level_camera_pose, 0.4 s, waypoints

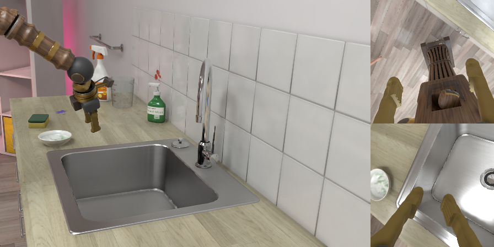R -268 391 1223, 3 87 50, 54 41 -74, 30. L -642 86 1194, -1 100 0, 95 0 -32, 100. Camera 1439, 1 30 95, 100 -4 0
R433598556503587550554541426030 L340521548499600500595500468100

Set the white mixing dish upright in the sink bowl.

R400612580484587546531549418023 L340521548500600500595500468100
